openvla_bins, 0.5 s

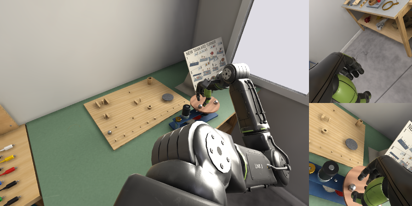R 220 -9 701, 1 77 64, -38 -59 71, 15, tips 15 26 125, 15 68 125, 6 43 74, -10 40 66, -21 39 59. L -374 567 -197, -1 77 64, 91 -27 33, 41, tips 15 -19 124, 21 -75 125, 4 -75 125, -13 -75 121, -28 -76 109. Base. Head -70 40. Camera 592, 0 -77 -64

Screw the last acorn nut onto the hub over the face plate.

70 111 135 128 123 122 55 128 126 128 128 130 128 128 128 128 128 128 128 128 128 128 128 128 128 128 128 128 107 128 128 128 128 128 128 128 128 128 128 128 128 128 128 128 128 128 128 128 128
